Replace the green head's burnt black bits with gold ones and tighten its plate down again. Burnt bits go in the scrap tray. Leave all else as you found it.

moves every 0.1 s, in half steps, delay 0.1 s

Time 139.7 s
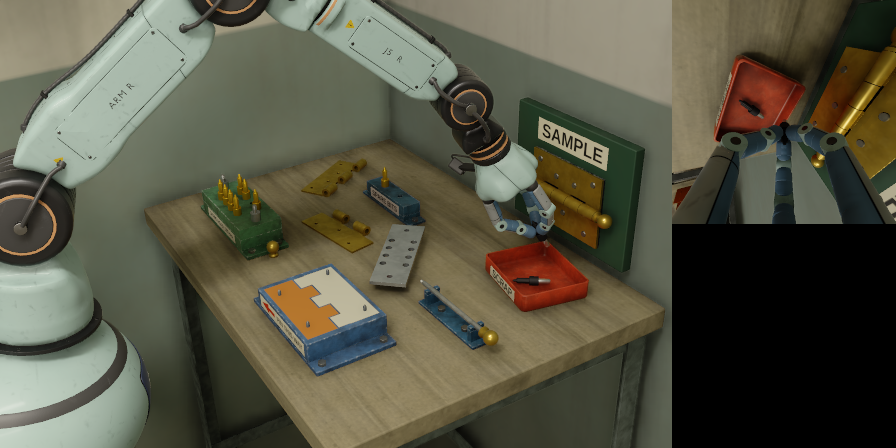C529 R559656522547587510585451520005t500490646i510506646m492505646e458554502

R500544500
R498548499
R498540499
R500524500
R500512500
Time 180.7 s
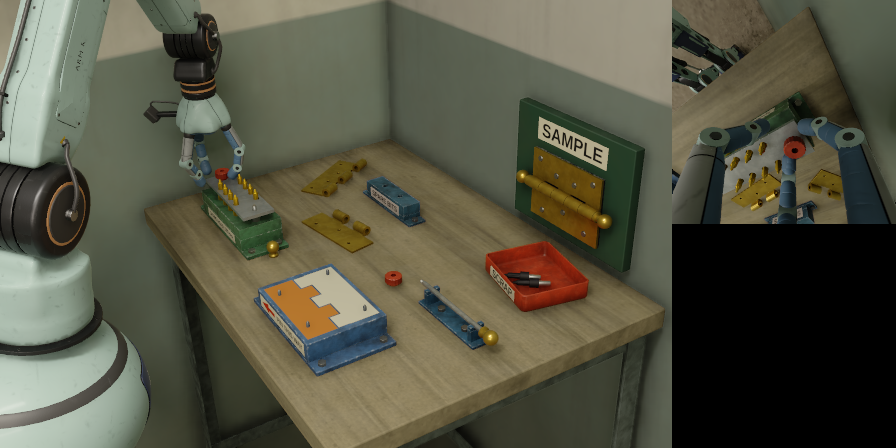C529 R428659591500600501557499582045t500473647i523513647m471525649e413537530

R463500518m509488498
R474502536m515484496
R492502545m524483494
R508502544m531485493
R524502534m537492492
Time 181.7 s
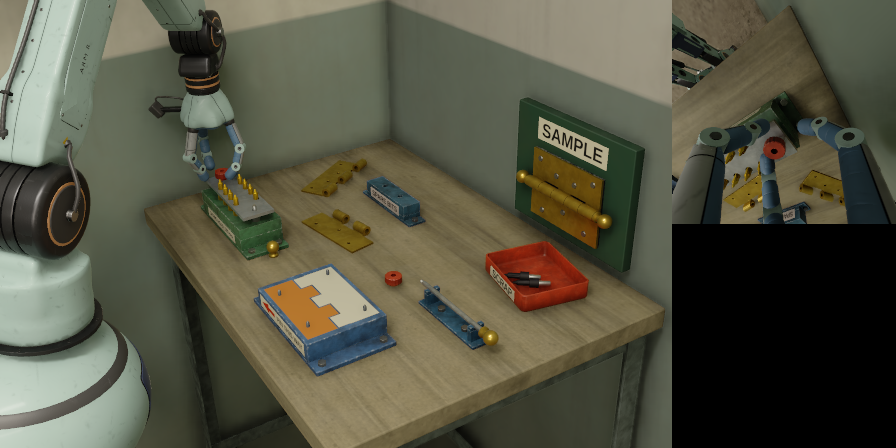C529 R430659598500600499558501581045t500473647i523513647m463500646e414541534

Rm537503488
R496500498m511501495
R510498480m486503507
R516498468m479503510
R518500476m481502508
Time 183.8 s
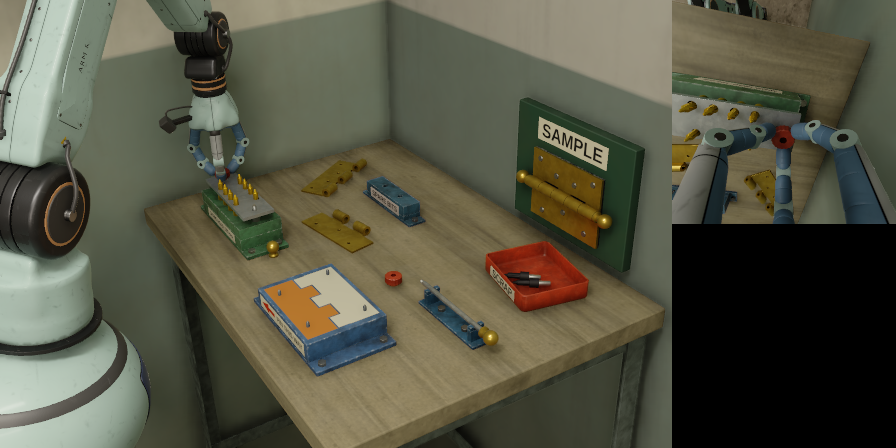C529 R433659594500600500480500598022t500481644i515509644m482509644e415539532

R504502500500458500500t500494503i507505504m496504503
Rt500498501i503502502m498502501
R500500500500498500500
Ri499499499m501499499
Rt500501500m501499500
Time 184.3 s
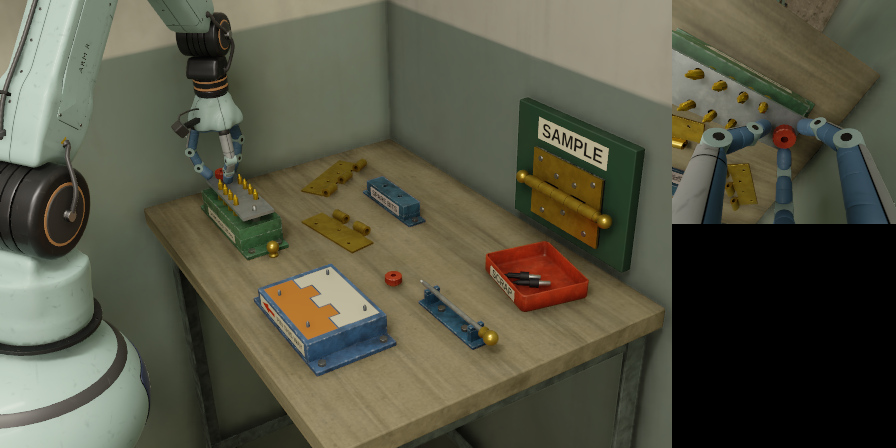C529 R434659594500600500455500589034t500475647i522513647m479513647e415540532

Rt500506500i494496499m504497500
Ri495497500
Rt500506500m505497500
Rt500501500i500500499m505497500
Rt500502499i498499499m502499499
Rt500512495i486492493m513493493
Rt500519491i477486487m521488487
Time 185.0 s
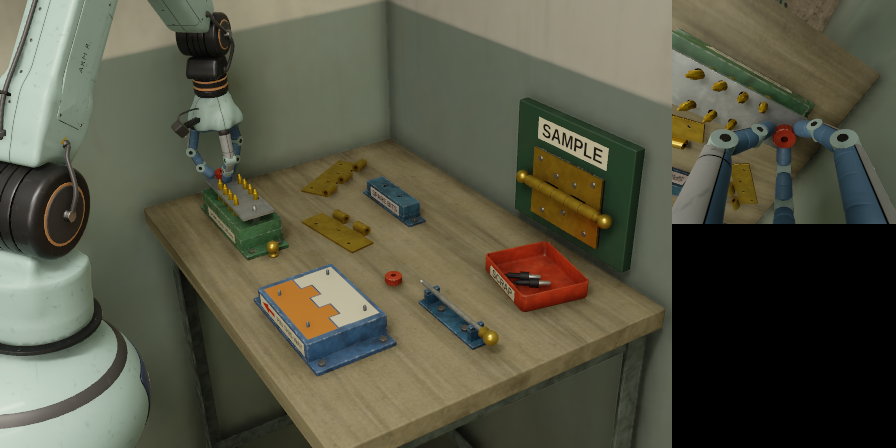C529 R434659594500600500455500589025t500480647i519511647m483510647e415540532

Rt500520490i476486486m522488486
hold
Ri478486486
hold
Ri477487486m521487486
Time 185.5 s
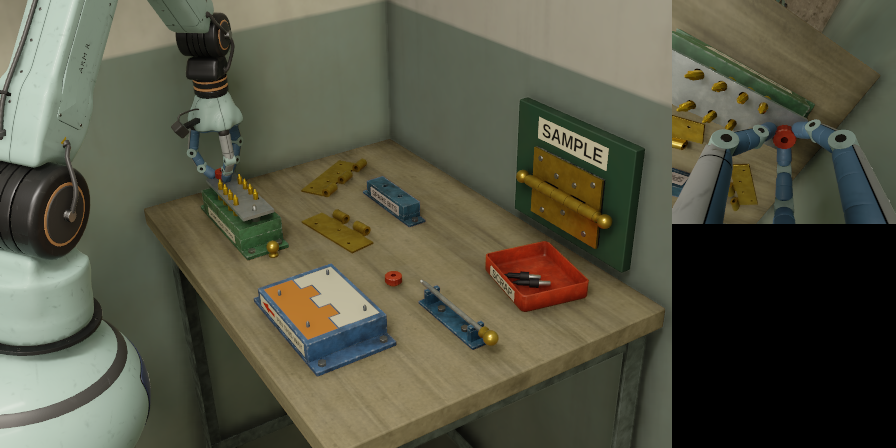C529 R434659594500600500455500589021t500482647i517509646m485509646e415540532

hold
R500500500500504500500t500520489i475486485m522486485
R500500500500520500500i475486484m523486485
R500500500500538500500t500521488m523485484
R500500500500552500500i474486483
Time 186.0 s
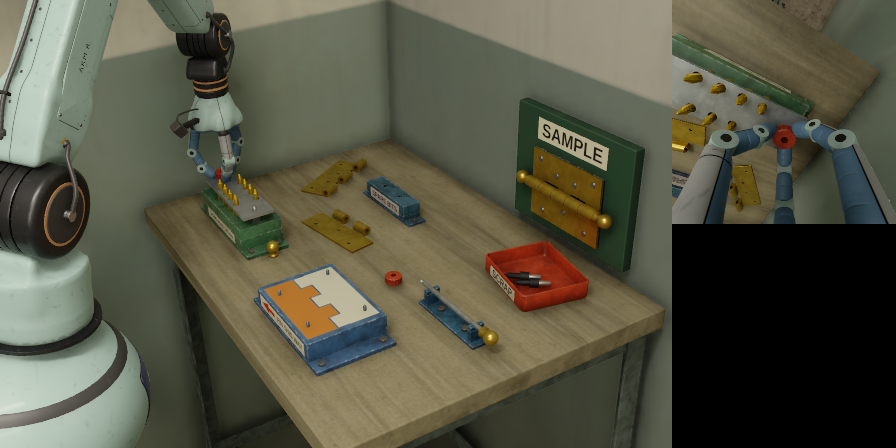C529 R434659594500600500461500592020t500482646i517509646m485509646e415540532

R499500502500562500500t500521488i473485482m524484483
R499498502500566500500t500522488m525484483
R499498502498568499500t500523487i471484481m526483481
R500500500498568499500t500525486i470483479m528482479
R500500500500566500500
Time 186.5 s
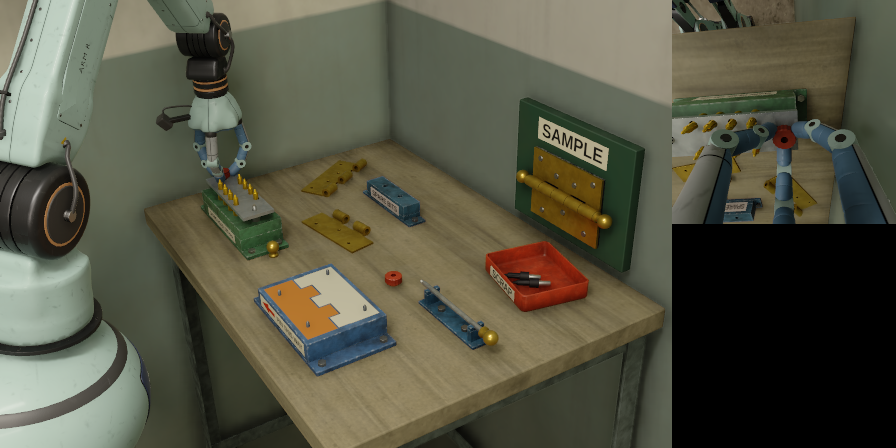C529 R434659594500600500518500598020t500482646i516509646m485509646e415540532

R500498500500566500500i470484479
R500498500500566500500
R499500502500568500500
R499498502500568500500
R499498502500566500500
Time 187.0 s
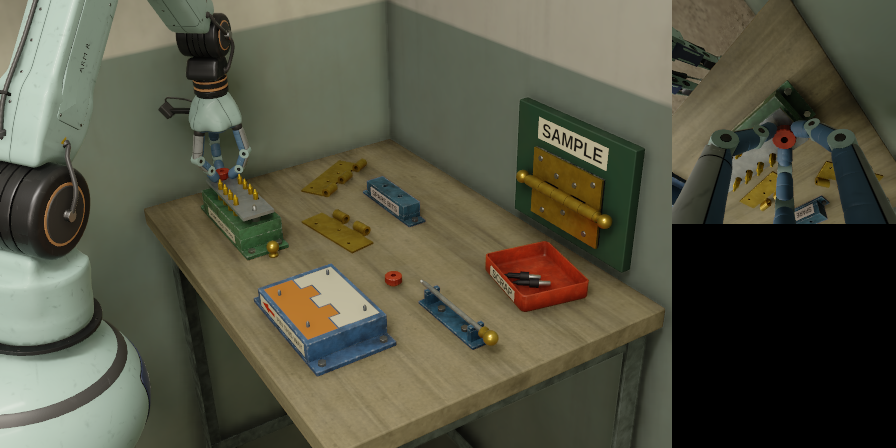C529 R434659594500600500573500568020t500482646i517508646m486510646e415540532

R499498502500562500500i468487478m525480479
R501498503500538500500
R500498504500516500500i466490479m523477480
hold
hold
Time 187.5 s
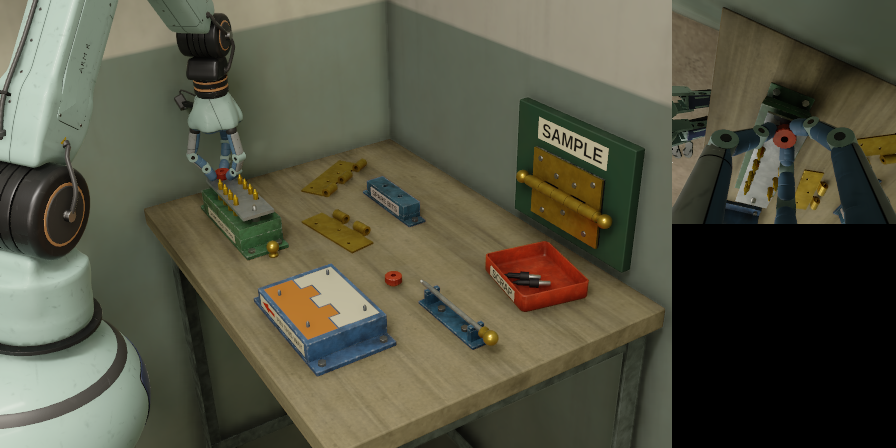C529 R434659594500600500595500532020t500482646i518506646m488511645e416540532

R499498502500518500500i466490479m523477480
R499498502500540500500
R501498503500554500500
R501498503501556498500t501525485i465491478m522476479
R501498503501536498500
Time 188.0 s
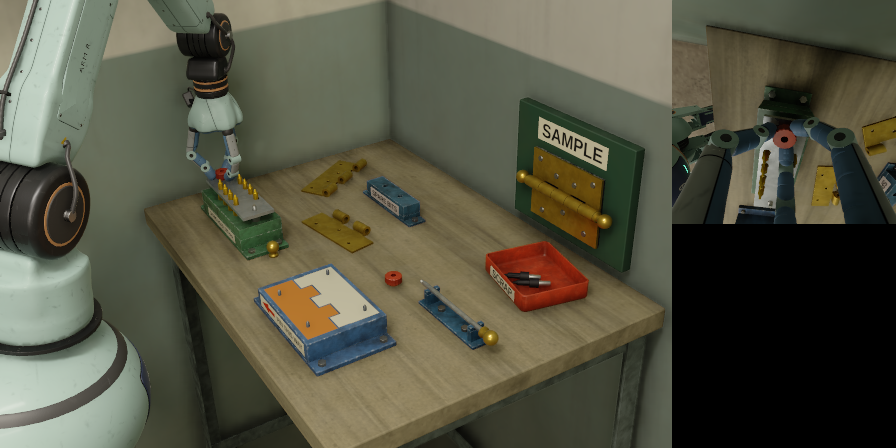C529 R434659594499600500600501507020t500482646i517507646m486510646e416540532

R501498503500514500500
hold
Rt501525485i468488479m526478478
R500498500500504500500
R500498500500520500500
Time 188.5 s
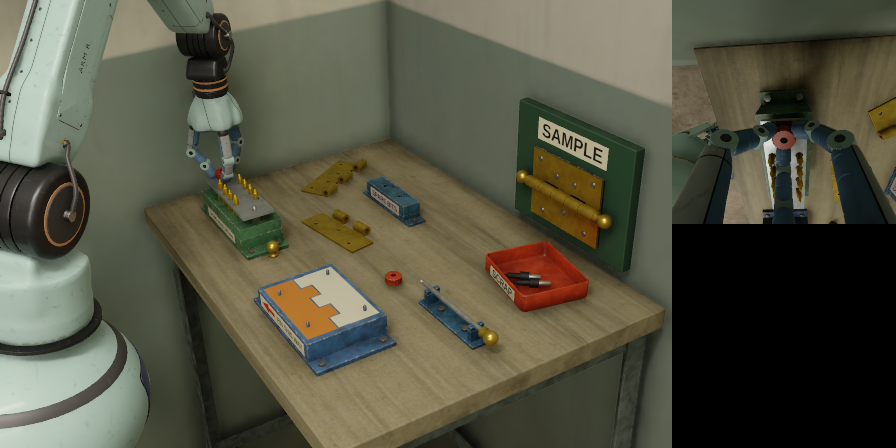C529 R434659594500600500600500491020t500482646i515509646m484509646e415540532

R502498501500538500500
R502498501500552500500
R500498500500556500500
R502498501500538500500
R500500500500498500500
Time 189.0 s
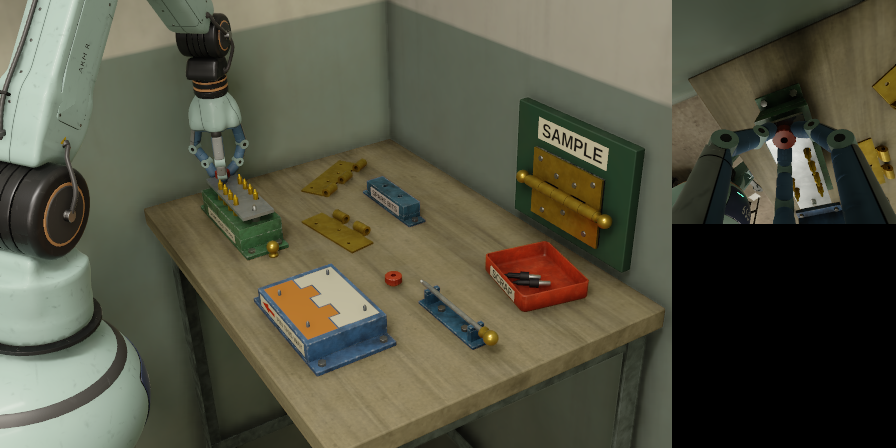C529 R433659594500600500590500457020t500482646i517507646m486510646e415540532

Rt501525486i466491479m523475479
hold
hold
hold
R500500500500496500500t501523487i470488480m525480480
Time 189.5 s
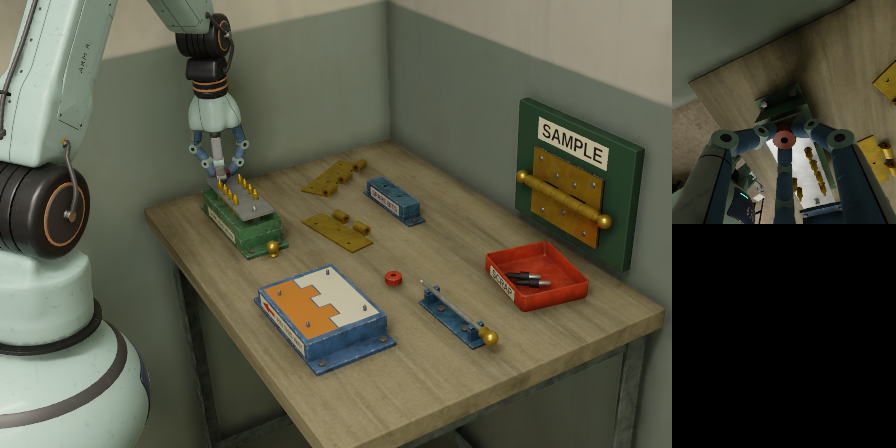C529 R433659594500600500591500458020t500482646i517508646m485510646e415540532

R500500500500490500500t500511495i485495493m511490493
R500500500500488500500t500499500i500500501m499500500
R500500500500488500500t500497500i502501500m498501500
Rt500496500i503502500m497502500
hold
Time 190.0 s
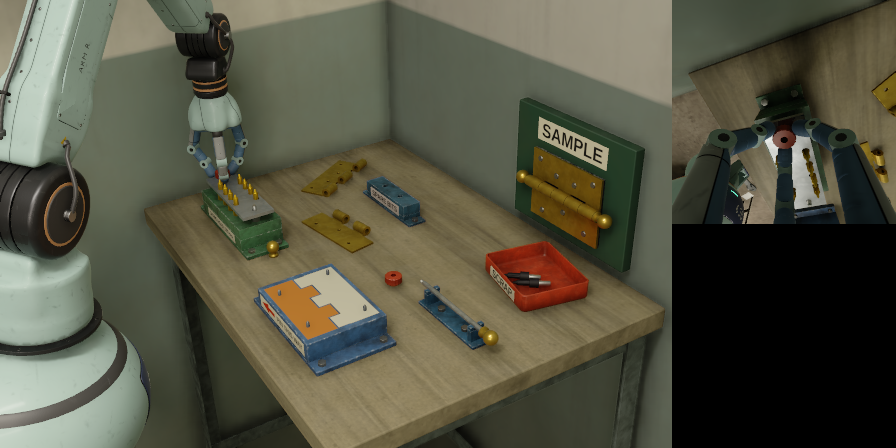C529 R434659594500600500595500467025t500479647i519509647m483511646e415540532

Rm498501500
Rt500499500i501501500
R500496500t500495500i504503500m495502500
R502480501i504503500
R504464497500496500500t500496500i503503500m496501500
R522460477500484500500
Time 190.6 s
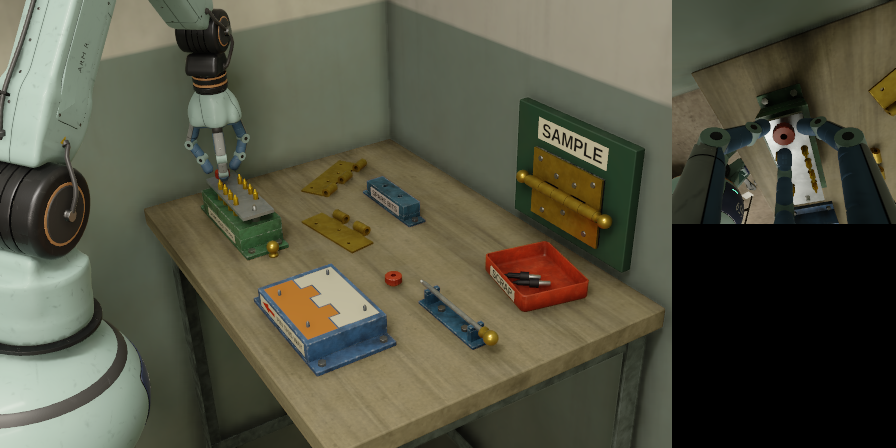C529 R434656594500600500595500468037t500473647i523512646m478514646e415539531

R545464457500472500500
R562478441500460500500
R570492432500452500500
R575500427500450500500
R575500427500450500500
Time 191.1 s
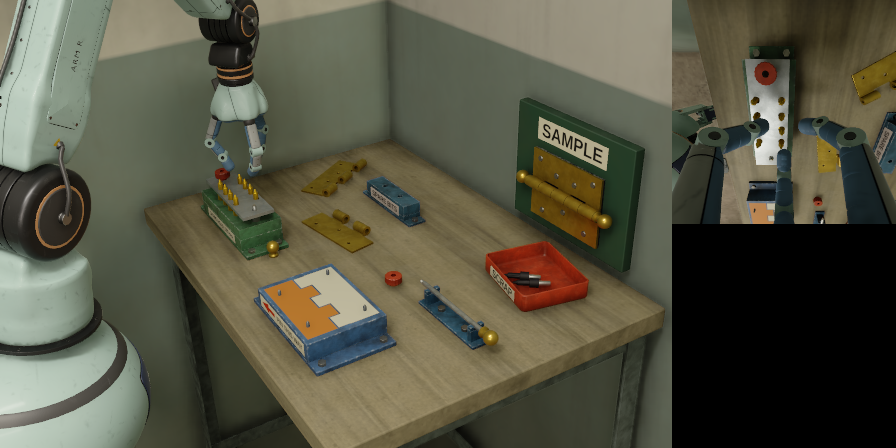C529 R448650580500600501600500501039t500472646i524514647m477514646e417534521

R577500428498448499500
R576500430498448499500m499500500
R575500427500450500500
R576500425501450498500
R575500427499448497500
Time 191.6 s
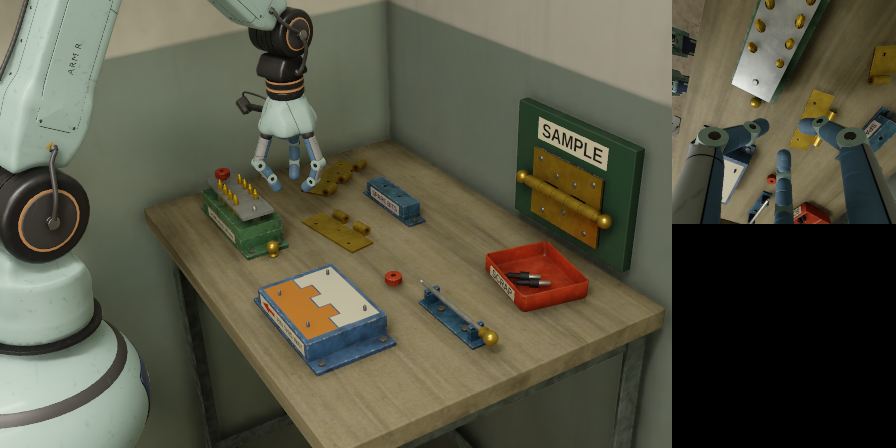C529 R469650560499600501588501548040t500472646i524514647m476514646e423533512

R574500429499448497500
R577502428499448497500
R575502427498450499500
R575500427500450500500
R574502429501448498500
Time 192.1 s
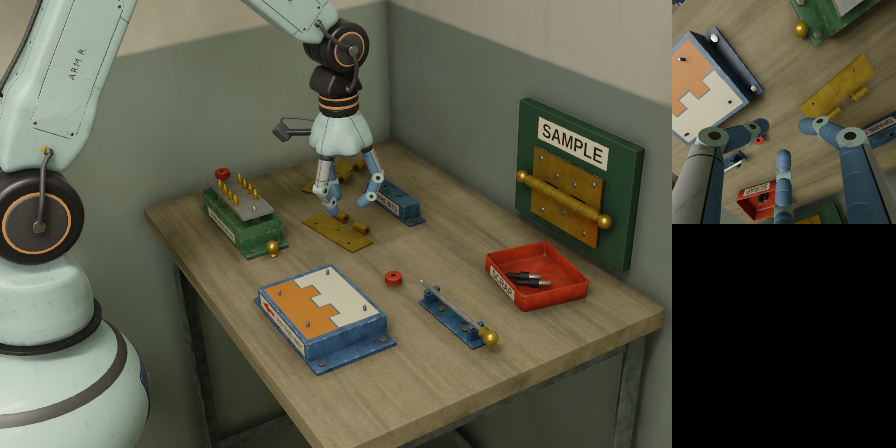C529 R490650540499600500556500583040t500472646i524514647m476514646e430534507

R570514434499452497500
R562530441499458497500
R537554464498474499500
R513570486498490499500
R502564496
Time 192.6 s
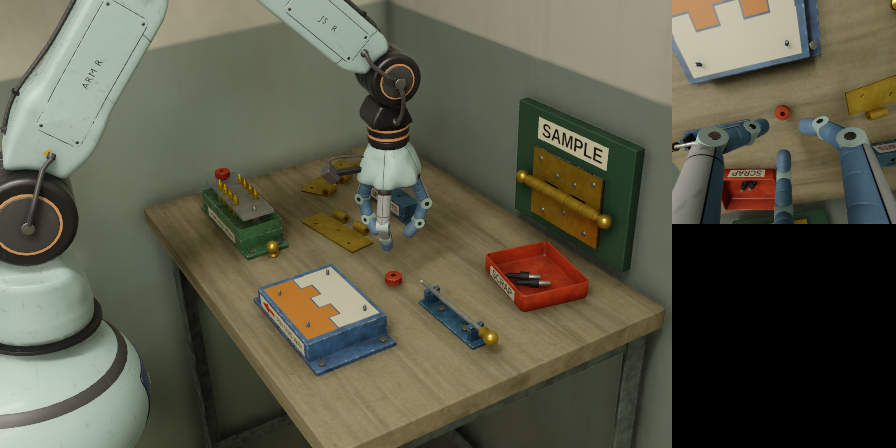C529 R505659525499600500524500597040t500472646i524514646m476514646e442540504

R500548500
R499524502
R499506502
hold
hold
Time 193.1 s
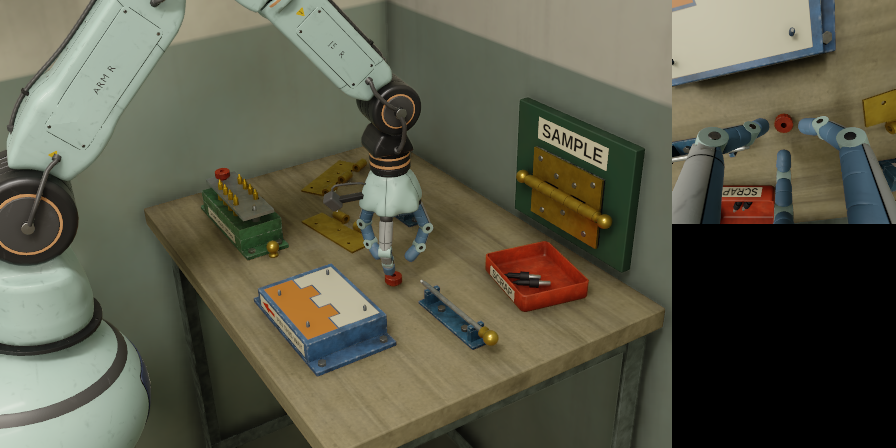C529 R505668525500600500523500597040t500472646i524514646m476514646e447545506

hold
R501512498
R501522498
R501526498
R500526500
R500524500
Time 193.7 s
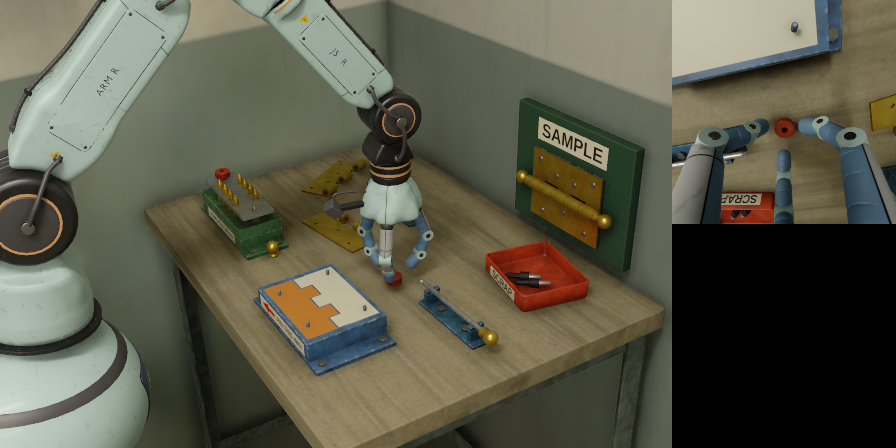C529 R506671525500600500523500597040t500472646i524514646m476514646e449547506

R500522500
R500512500
hold
hold
Rt500505500i496498500m504498500
hold
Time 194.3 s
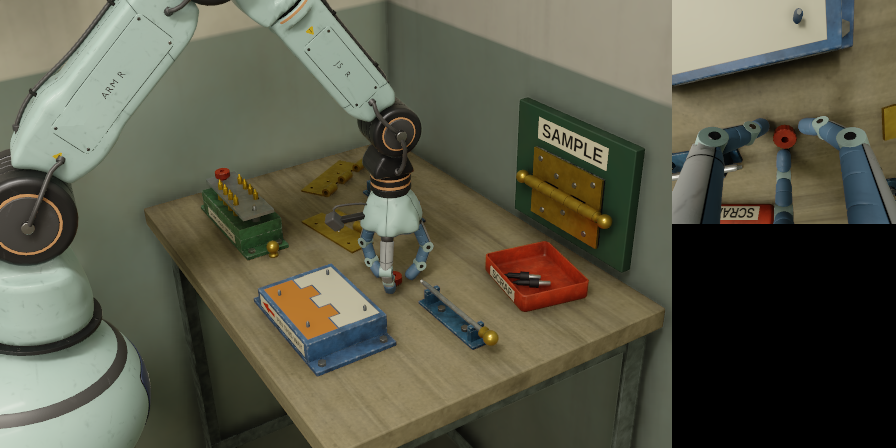C529 R505676525500600500523500597040t500472646i524514646m476514646e451549507

Rt500505500i496498500
Rt500505500i496498500m504498500
Rt500505500i496498500
Rt500505500i496498500m504498500
Rt500505500i496498500m504498500
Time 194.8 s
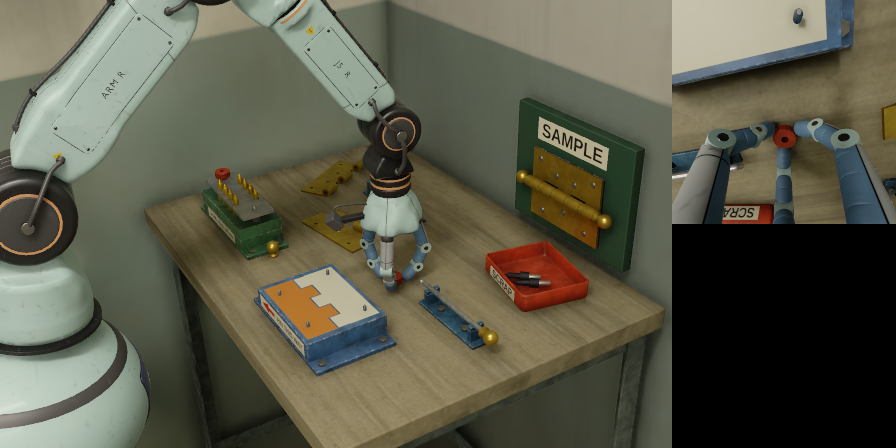C529 R506676525500600500523500597026t500480647i519511647m481511646e451549507

Rt500501499i498499499m501499499
Rt500504497i493496496m506496497
Rt500508495i488493493m511493494
Rt500511495i486492493m514492493
Ri487492494
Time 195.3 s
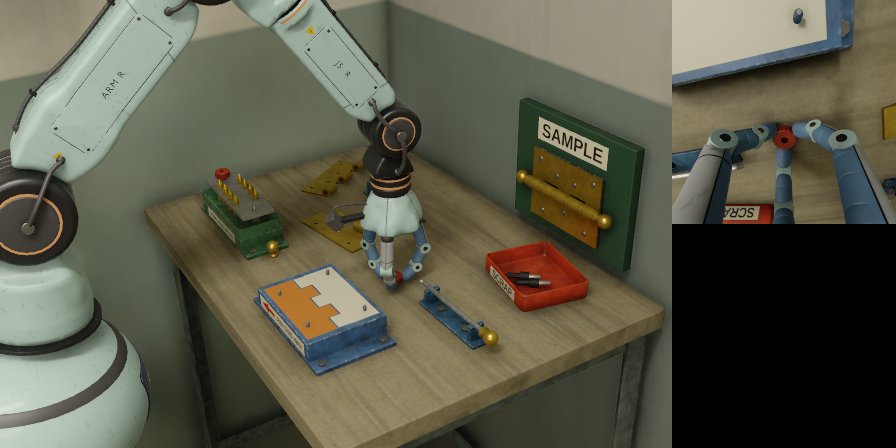C529 R506676525500600500523500597022t500482646i517510646m482510646e451549507

Rm513493494
hold
Ri487493493
R500496500
R500482500
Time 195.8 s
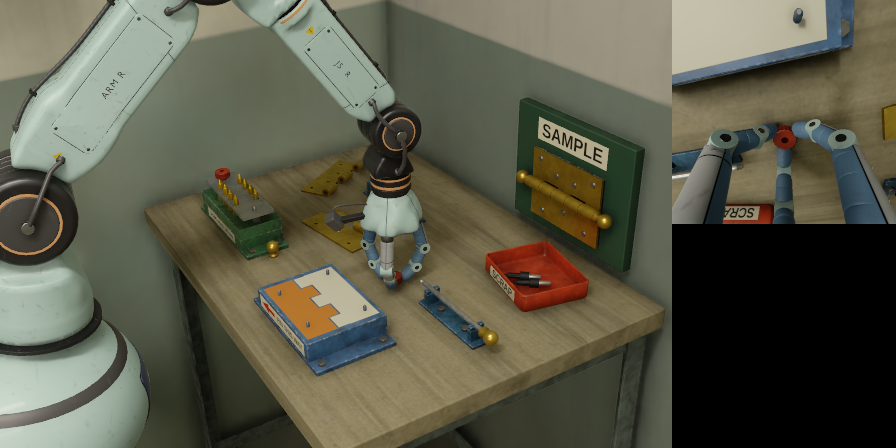C529 R506676525500600500523500597021t500483646i517509646m483510646e451549507

R500462500
R500436500
R500418500500498500500
R498406504500494500500
R489408508500486500500
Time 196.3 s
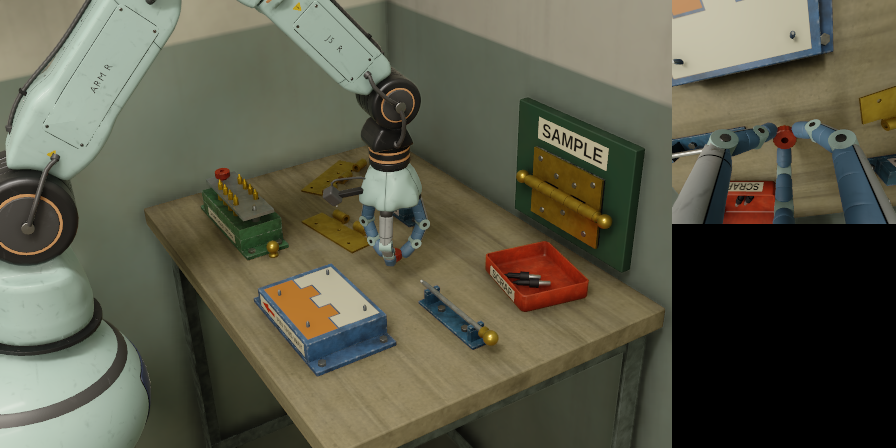C529 R506663525500600500523500597021t500483646i517509646m483510646e445542505

R466434524500456500500
R441462540499426502500
R427484551499410502500
R426496553502404501500
R427498551502402501500
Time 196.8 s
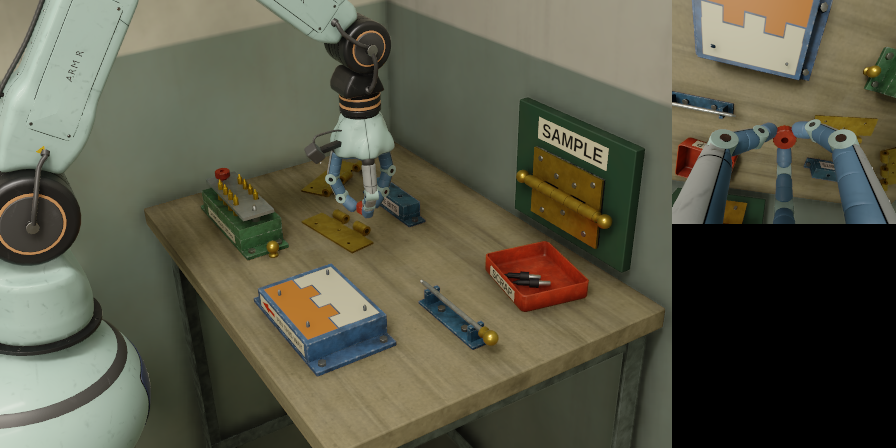C529 R494647533500600499473501596021t500483646i517509646m483510646e431534504

R425500550502404501500
R422500551502404501500
R422500551500402500500
R425500550500402500500
R425498550501404503500
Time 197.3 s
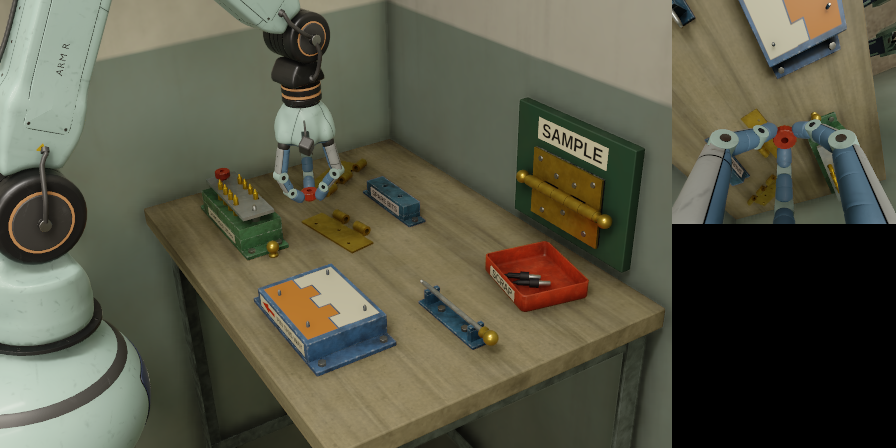C529 R473647547501600500407501536021t500483646i517509646m483510646e421530505

R424498552501404503500
R427502550502408501500
R441516540502422501500
R456530528501444503500
R477538516501472503500
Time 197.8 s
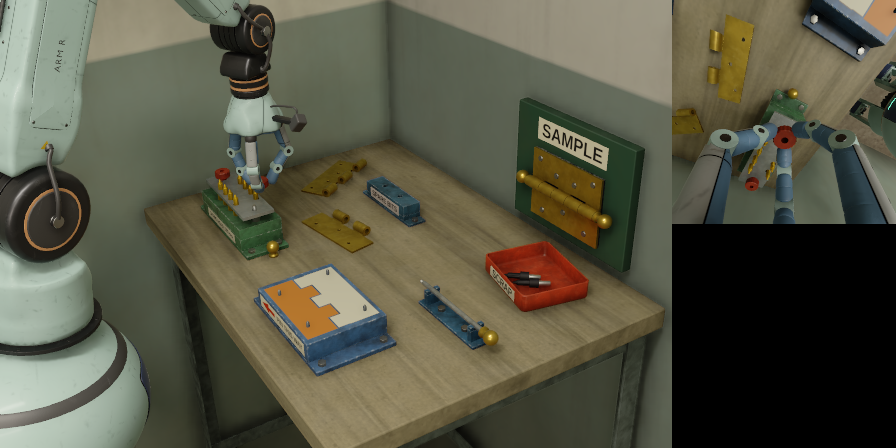C529 R453649560501600500412500452021t500483646i517509646m483510646e416529508

R494536504502492501500t500509496m512492493
R500522500
R500506500500500500500
R500500500t500508497i489494495m510493495
Rt500506498i491496496m508495497
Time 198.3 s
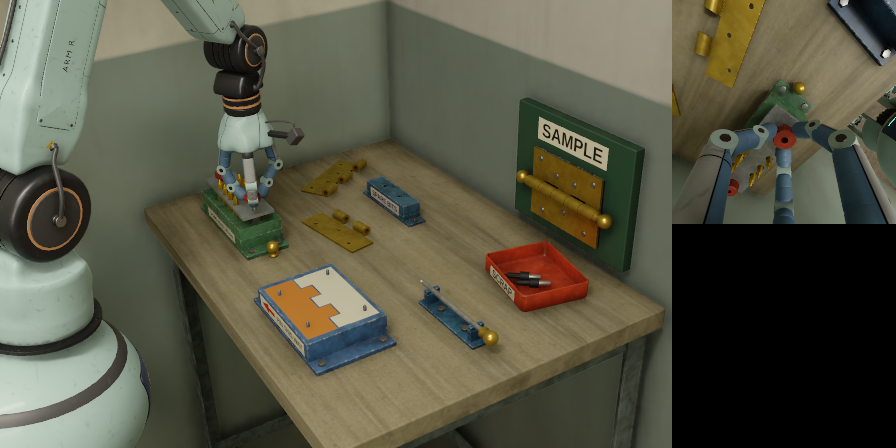C529 R450656562500600500420500441021t500482646i517509646m483509646e418531512

hold
Rt500507497m508495496
hold
hold
R502504501
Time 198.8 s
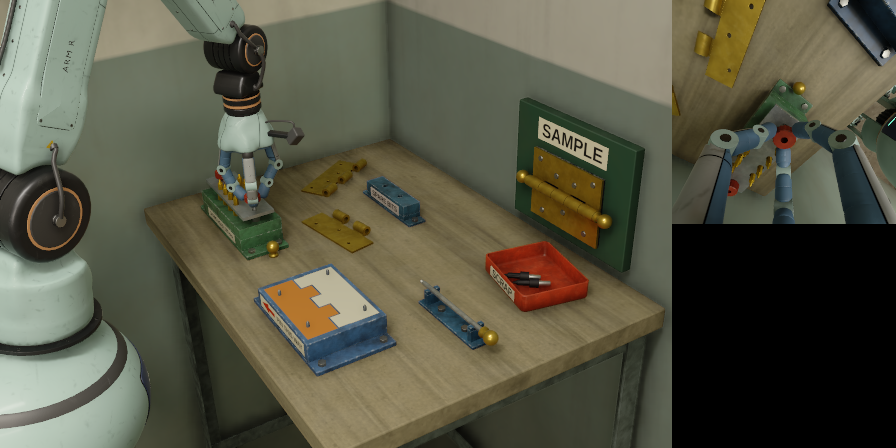C529 R450656562500600500419500441022t500482646i516510646m482509646e418531512

R502508501
R502508501
R500508500
hold
Ri492495496m509495496
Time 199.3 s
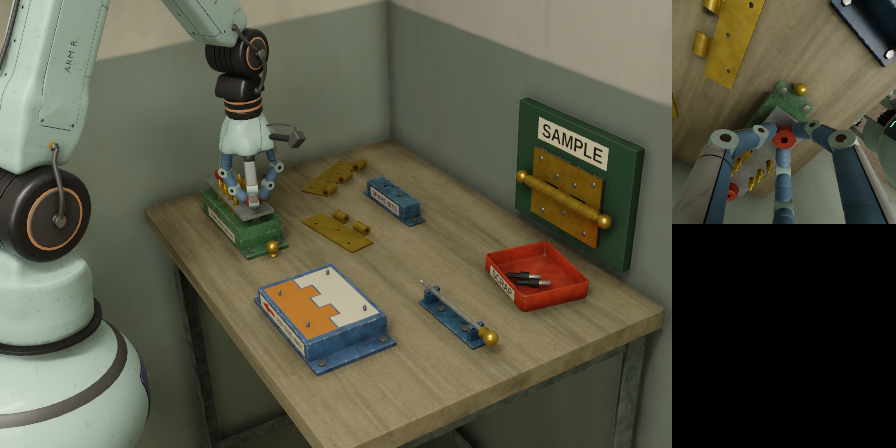C529 R451658562500600500419500441022t500482646i516510646m482509646e419531514

hold
hold
R500500500500524500500
R500500500500550500500
R500502500500576500500
R500502500500598500500
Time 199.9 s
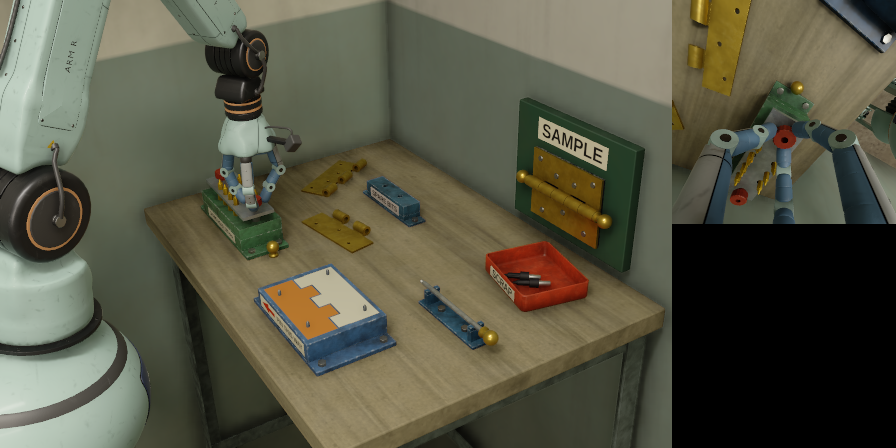C529 R450658562500600500410500456022t500482646i517509646m483510646e419531514

R500502500498606499500t500508497i489494495m510494495
R500502500497606501500t500509496i488493494m512493494
R500502500499608502500t500510496i487493494m512492494
R500502500500608500500
R500500500498606499500
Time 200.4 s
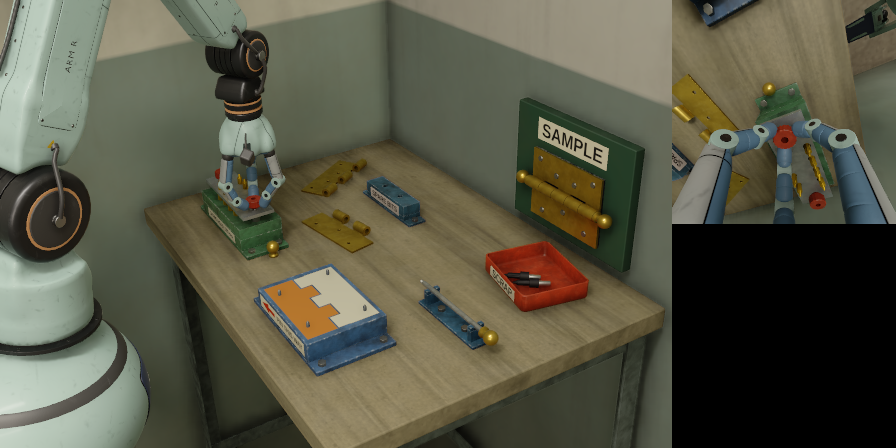C529 R450658562500600500414500551021t500482646i517509646m484510646e419532514

R500500500498608499500
R500502500500608500500
R500502500500606500500
R500500500500608500500
R500498500500608500500
